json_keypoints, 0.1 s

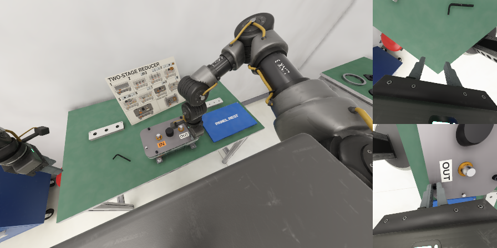R 391 -173 111, 0 0 -100, 99 11 0, 11. L 430 380 192, 0 -1 -100, -85 -53 0, 48. Base. Camera 116 -27 667, 53 -22 -82, -38 -92 0
{"right": {"points": [391.1, -172.6, 230.7, 375.6, -174.7, 110.7, 406.1, -171.2, 110.6]}, "left": {"points": [429.8, 380.8, 312.1, 401.0, 362.2, 192.2, 458.2, 398.0, 191.9]}, "base": [0.0, 0.0, 0.000]}

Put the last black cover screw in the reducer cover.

{"right": {"points": [391.2, -172.8, 229.7, 381.8, -168.8, 109.8, 399.9, -177.1, 109.7]}, "left": {"points": [430.0, 380.6, 312.2, 401.1, 362.3, 192.3, 458.4, 398.0, 192.1]}}
